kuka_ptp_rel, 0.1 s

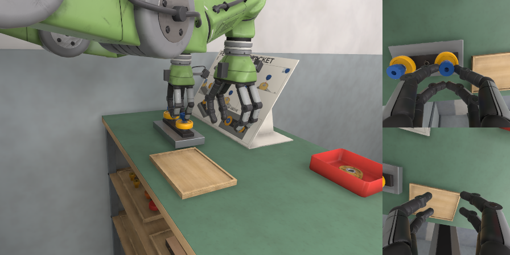R joints -3 -20 88 37 131 133 -122, 500 -178 136, 0 0 -100, -24 -97 0, 54, tips 18 -35 146, 18 35 146, -18 35 146, -18 -35 146. L joints -19 19 41 43 134 128 -152, 577 28 91, 0 0 -100, -58 -81 0, 24, tips 18 20 146, 18 -20 147, -18 -6 142, -18 6 142. Torso joints 793. Base. Camera -46 -425 323, 79 51 -33, 56 -83 5

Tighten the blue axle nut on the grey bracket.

R: PTP_REL {A1 0.01, A2 0.12, A3 -0.07, A4 -0.07, A5 0.02, A6 -0.02, A7 0.00}
R: GRIP(54.6)
L: PTP_REL {A1 -0.45, A2 0.83, A3 -1.69, A4 1.21, A5 -0.75, A6 0.89, A7 11.79}
L: GRIP(26.1)
L: SET_thumb({thumb_x -0.1, thumb_y 2.2, thumb_z 0.3})
L: SET_index({index_x 0.0, index_y -1.2, index_z 0.4})
L: SET_middle({middle_x 0.0, middle_y -1.1, middle_z 0.5})
L: SET_ring({ring_x 0.0, ring_y 1.1, ring_z 0.5})
